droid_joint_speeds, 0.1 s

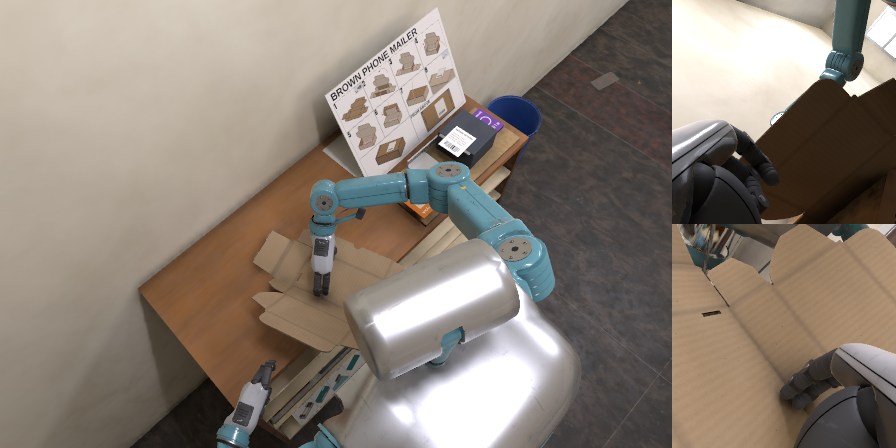R joints 64 29 -74 82 100 -77 -80, 420 -83 17, 0 1 -100, -57 82 1, 81, tips 16 1 125, 21 96 125, 4 98 126. L joints -25 29 14 124 113 -59 -81, 306 184 86, 33 -65 -68, -30 61 -73, 30, tips 16 -16 107, 16 -78 108, 6 -44 74. Torso joints 332. Base. Camera -9 198 1223, 38 -29 -88, -69 -72 -6

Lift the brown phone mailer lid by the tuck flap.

[0.00, 0.07, 0.01, 0.05, -0.05, 0.34, 0.50, 0.20, 0.013, 0.039, 0.001, 0.000, -0.030, 0.005, 0.004, -0.010, -0.007, 0.00, 0.01, 0.01, 0.03, 0.00, 0.01, 0.02, 0.69, 0.000, 0.000, 0.000, 0.000, 0.000, 0.000, 0.000, 0.000, 0.000, -0.008, 0.000, 0.000, 0.00]
